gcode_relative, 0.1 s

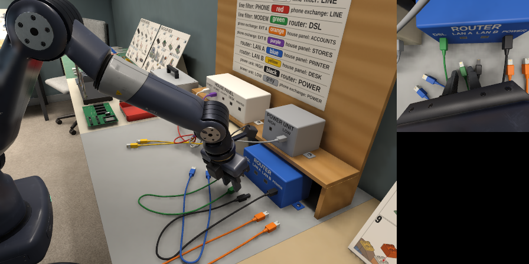R 623 -179 31, 36 11 -93, 29 -96 0, 25. Base. Camera 299 -643 486, 39 79 -48, 90 -44 1

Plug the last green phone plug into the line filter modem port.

G91 G1 X0.0 Y0.0 Z-3.3
